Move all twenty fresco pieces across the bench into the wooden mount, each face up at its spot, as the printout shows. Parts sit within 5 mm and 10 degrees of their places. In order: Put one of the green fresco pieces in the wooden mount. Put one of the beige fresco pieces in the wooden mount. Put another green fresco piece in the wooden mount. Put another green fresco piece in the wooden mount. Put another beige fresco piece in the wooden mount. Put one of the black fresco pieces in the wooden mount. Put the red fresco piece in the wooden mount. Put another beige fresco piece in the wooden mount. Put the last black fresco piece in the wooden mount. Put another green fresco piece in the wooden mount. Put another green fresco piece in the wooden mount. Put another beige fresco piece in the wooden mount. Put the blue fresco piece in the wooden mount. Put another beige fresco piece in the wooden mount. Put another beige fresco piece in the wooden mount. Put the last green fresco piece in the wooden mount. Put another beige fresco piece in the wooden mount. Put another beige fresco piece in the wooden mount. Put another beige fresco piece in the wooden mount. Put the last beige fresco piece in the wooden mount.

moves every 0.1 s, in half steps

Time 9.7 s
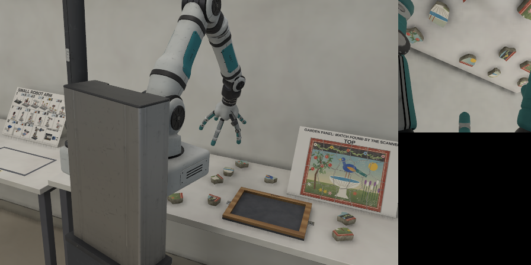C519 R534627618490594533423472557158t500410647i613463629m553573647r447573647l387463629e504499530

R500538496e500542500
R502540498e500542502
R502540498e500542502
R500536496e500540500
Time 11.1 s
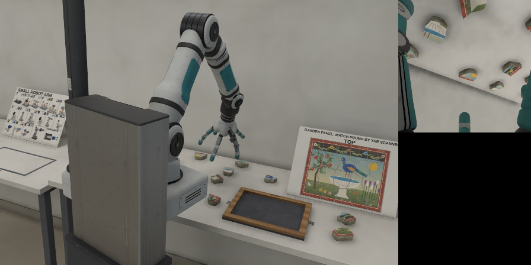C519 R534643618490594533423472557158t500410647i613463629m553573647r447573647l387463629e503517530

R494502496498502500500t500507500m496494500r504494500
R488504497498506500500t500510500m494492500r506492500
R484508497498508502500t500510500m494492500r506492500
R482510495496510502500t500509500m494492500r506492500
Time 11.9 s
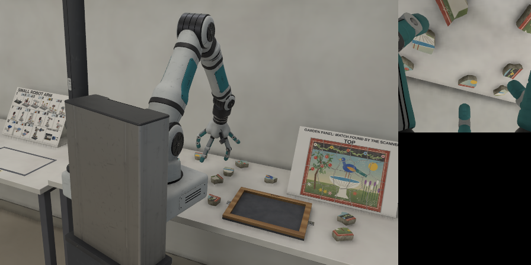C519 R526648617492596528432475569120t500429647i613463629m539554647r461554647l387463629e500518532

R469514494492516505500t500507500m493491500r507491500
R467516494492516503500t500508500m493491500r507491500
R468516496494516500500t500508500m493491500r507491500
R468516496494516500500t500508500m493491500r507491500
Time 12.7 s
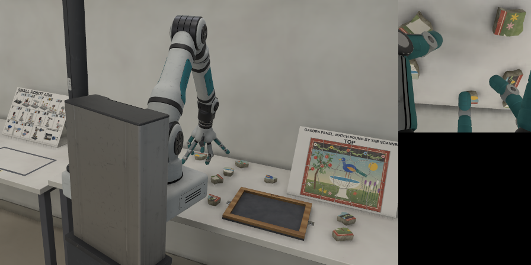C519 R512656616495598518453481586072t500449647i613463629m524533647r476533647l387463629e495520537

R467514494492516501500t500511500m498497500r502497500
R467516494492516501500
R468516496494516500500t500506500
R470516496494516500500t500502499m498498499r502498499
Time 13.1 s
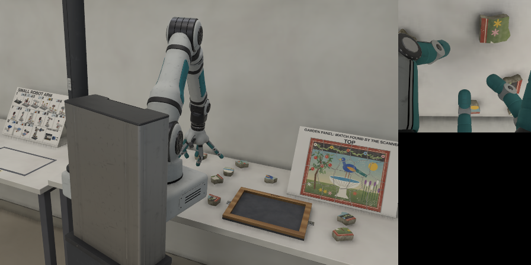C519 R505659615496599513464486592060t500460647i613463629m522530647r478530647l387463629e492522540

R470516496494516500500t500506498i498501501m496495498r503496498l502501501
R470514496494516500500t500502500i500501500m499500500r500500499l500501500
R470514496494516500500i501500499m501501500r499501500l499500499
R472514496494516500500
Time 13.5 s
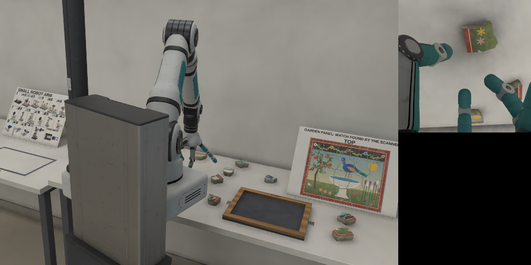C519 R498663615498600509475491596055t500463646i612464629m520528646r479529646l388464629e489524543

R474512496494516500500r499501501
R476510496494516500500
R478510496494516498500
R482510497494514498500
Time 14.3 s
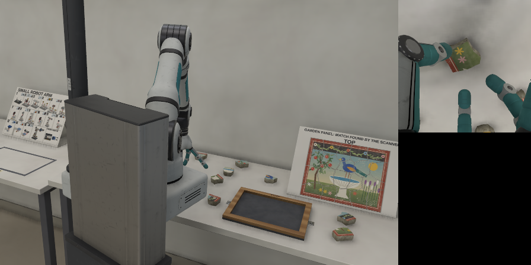C519 R490668614500600501496499600058t500463647i613464629m522529646r478530647l387464629e484527548

R494502496
hold
R498498498
hold
hold
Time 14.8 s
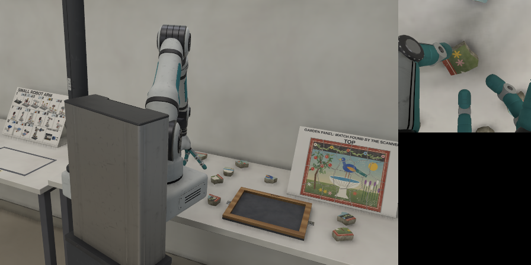C519 R488668614500600500497500600058t500463647i613464629m522529646r478530647l387463629e484528548

R504512500500496500500
R506526502500494500500
R504538502500494500500
R502542500500496500500
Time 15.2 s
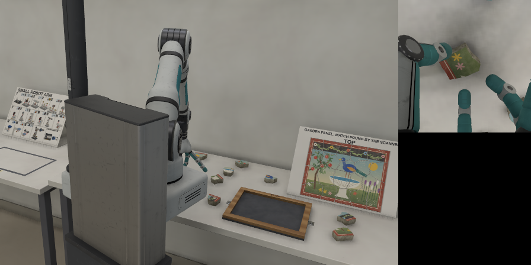C519 R489674615500600500494500600058t500463647i613464629m522529646r478530647l387463629e484531551

R502536498
R502524498
R502512496
hold
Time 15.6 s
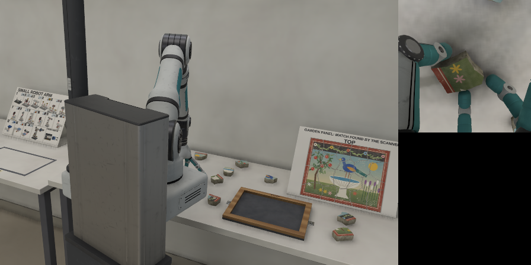C519 R489680615500600500493500600058t500463647i613464629m522529646r478530647l387463629e485535554

hold
hold
Rt500504500m498498500r502497500
R500498498t500505500m497497500r503496500
Rt500505500r503496500
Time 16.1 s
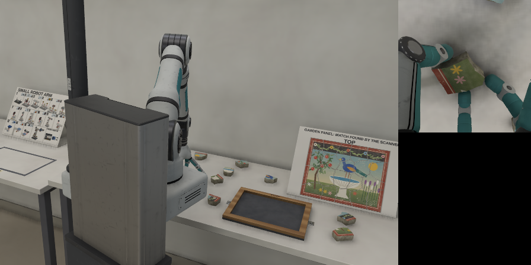C519 R490680615500600500493500600053t500466647i613464629m520528646r480528647l387464629e485535554

Rt500505500m498497500r503496500
Rt500505500m498496500r503496500
Rt500505500m498496500r503496500
Rt500501500m497496501r502498500
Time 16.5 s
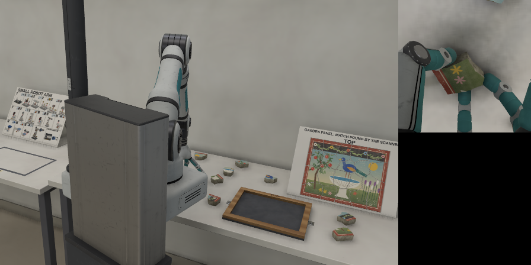C519 R489680615500600500493500600044t500471647i613464629m518525647r482524647l387464629e485535554

Rt500504498i499500501m499499499r502497498l501500501
Rt500507496i495501504m497496497r504495497l505501504
Rt500510495i494502505m496494496r505493496l506502505
R500486498i494502505l506502505
R500462498t500509497i494502505l506502505
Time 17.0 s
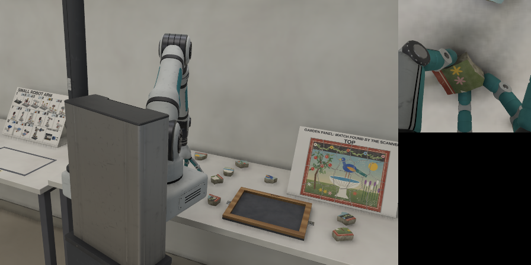C519 R489679615500600500493500600042t500472646i608465633m518524646r483524646l392465633e485535554

R507448491i494502505l506502505
R518446479500502500500i494502504l506502504
R537456461500512500500i494502504l506502504
R558468441500524500500i494502504l506502504
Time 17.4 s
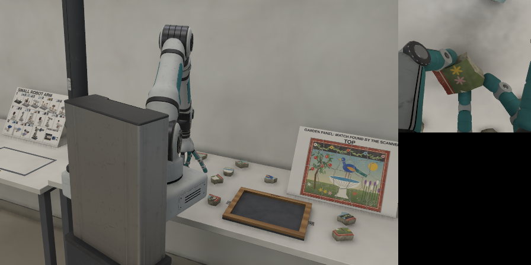C519 R494669611500600500497500600042t500472647i601467639m518524646r483524646l399467639e486527547

R569480429500534500500i493502504l507502504
R573486424500544500500i493502504l507502504
R573492424500550500500i493502504l507502504
R573496424500554500500i494502503l506502503
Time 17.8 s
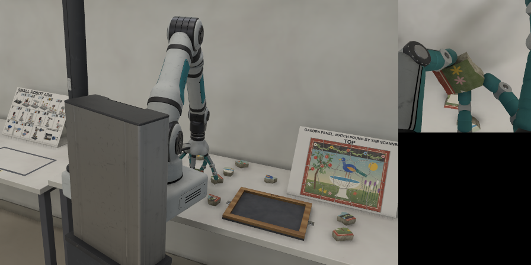C519 R509666595499600500528500596042t500472647i593470643m518524646r483524646l407470643e494520538

R572498422498554498500
R574498422498552498500
R572498422500552500500
R572498422500554500500
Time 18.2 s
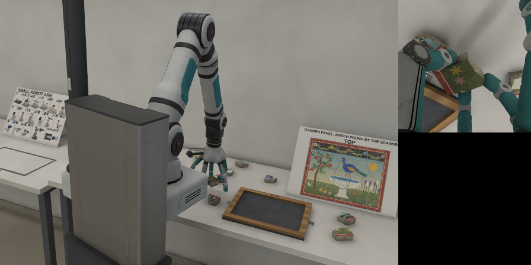C519 R525666579499600500564500577042t500472647i589471645m518524646r483524646l411471645e502517530

R573498424498554498500
R575496424498552498500
R572498422500552500500
R573498424500554500500
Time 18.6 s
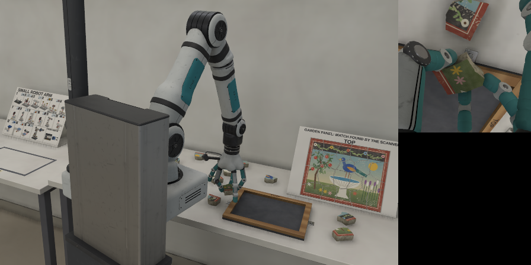C519 R541666563499600500589500545042t500472647i589471645m518524646r483524646l411471645e510515522

R573500424498554498500
R575502424498552498500
R569506427500550500500
R561508435500546500500m495495497r504493497
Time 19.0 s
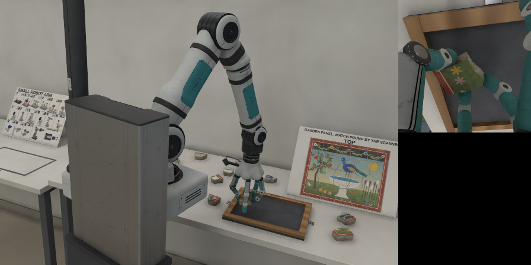C519 R557667547499600501600501507042t500472647i589471645m518524646r483524646l411471645e518516515

R548512450498536498500
R532516468498524498500
R515514483500512498500
R504508494
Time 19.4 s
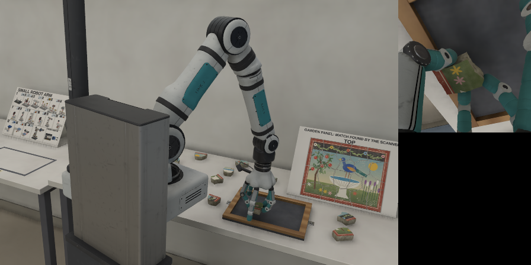C519 R565670539499600500599501487042t500472647i589471645m517525646r482523646l411471645e524518513

R500500498
hold
hold
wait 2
R498498500
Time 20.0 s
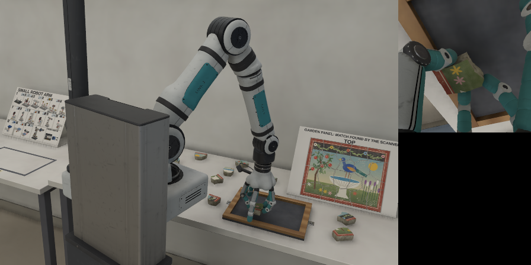C519 R565671539500600500599500487042t500472647i589471645m517525646r482523646l411471645e524518513

hold
hold
Rm497495498r505494497
hold
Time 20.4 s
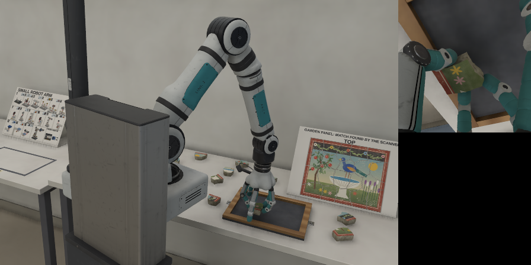C519 R565671539500600500599500487042t500472647i589471645m517525646r483524646l411471645e524518513

R498500498
R498504500498498502500
R500508500496498502500
R502508500496498500500
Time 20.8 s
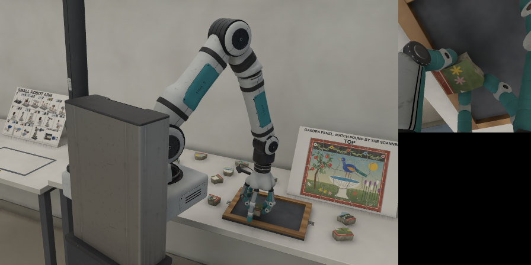C519 R565672540499600498599501488042t500472647i589471645m518525646r483524646l411471645e525520514

R500508500
R498508498
R498508498
R500508498
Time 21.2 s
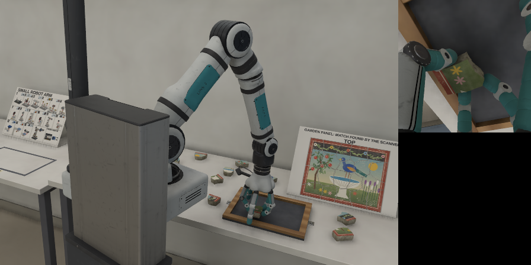C519 R565674540499600498599501489042t500472647i589471645m518525646r483524646l411471645e526521515

R500508498
R500508498
R500508498
R500506498
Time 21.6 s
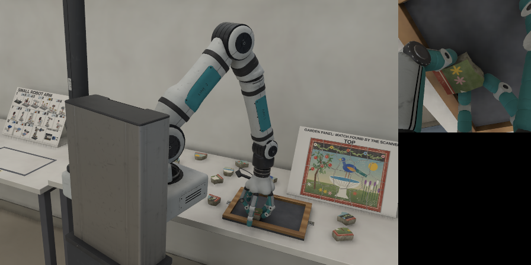C519 R565676540499600498599501489042t500472647i589471645m518525646r483524646l411471645e527522516

R498506498
R498508498
R498508498
R500504500
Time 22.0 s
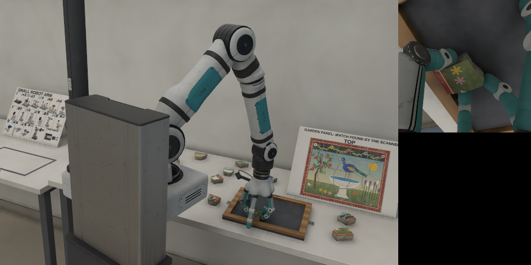C519 R565678540499600498599501489042t500472647i589471645m518525646r483524646l411471645e528523517

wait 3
Rt500504498m498497499r502496498
Rt500499500m500499500r500499500
Rm500501500r500501500
Rm501501500r500501500
Rt500499500m501501500r500501500
Rm501501500r499501500
Rt500497500m501502500r498502500
Rt500498500
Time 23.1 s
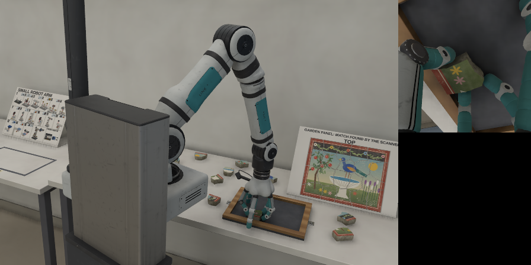C519 R565678540499600498599501489049t500468647i589471645m519527646r481526647l411471645e528524517

Rt500498500i510497495l490497495
Ri513496492m500500501l487496492
Rt500499500i513496492l487496492
Ri513496491l487496491
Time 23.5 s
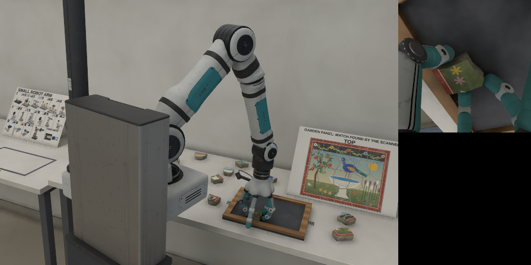C519 R565678540499600498599501489051t500467647i602467638m520527647r480527647l398467638e528524517

hold
Ri508497494l492497494
Ri505498495l495498495
R500488498t500497500m502502500r499502500
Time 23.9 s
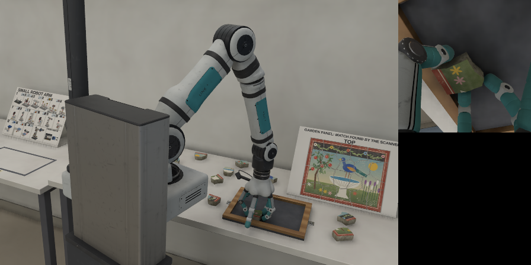C519 R565678540499600498599501489051t500466647i611464631m519527647r480527647l389464631e528524517

R498466500t500496500m503503500r498503500
R496456504500498500500i504499496l496499496
R493460511500492500500i504499496l496499496
R488470521500482502500
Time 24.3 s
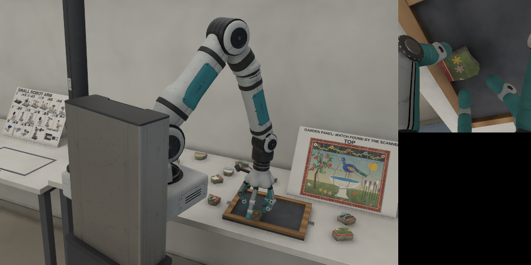C519 R564670542499600498600501493058t500463647i610464632m522530647r478530647l390464632e523519514

R484476533502472502500i504499496l496499496
R481480542502460500500i504499496l496499496
R479484544500448500500
R477488546500440502500
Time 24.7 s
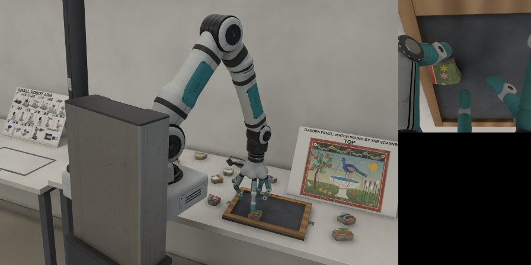C519 R560666551499600498596501526059t500463647i610465632m522530647r478530647l390465632e519517517

R478492548502436502500
R478496548502434502500
R477496546502432502500
R477498546502432502500
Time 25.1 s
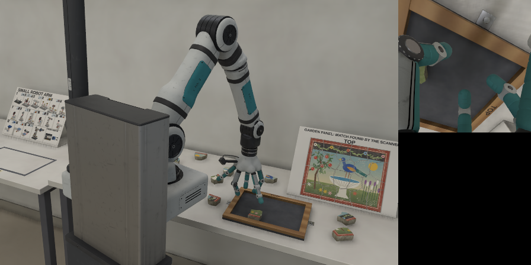C519 R555665562499600498571502570059t500463647i610465632m522530647r478530647l390465632e516518521

R478500548502432500500
R478500548502432500500
R477500546502432500500
R477500546500434502500
